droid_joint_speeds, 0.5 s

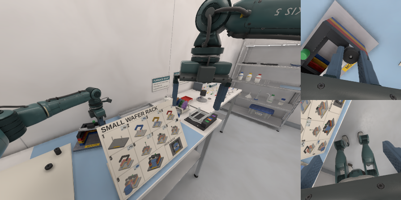R joints 133 20 -102 86 -50 97 -116, 413 -56 376, 0 0 -100, 0 -100 0, 110. L joints 88 56 -90 71 90 -88 -19, 535 419 112, 0 0 -100, -56 -83 0, 26. Torso joints 410. Base. Camera 119 20 519, 88 19 -44, 21 -98 0

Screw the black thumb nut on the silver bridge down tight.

[0.00, 0.00, 0.00, 0.01, 0.00, 0.00, 0.00, 0.00, 0.02, 0.00, -0.03, 0.00, 0.02, 0.01, -2.19, 1.00, 0.002, 0.000, 0.000, 0.000]
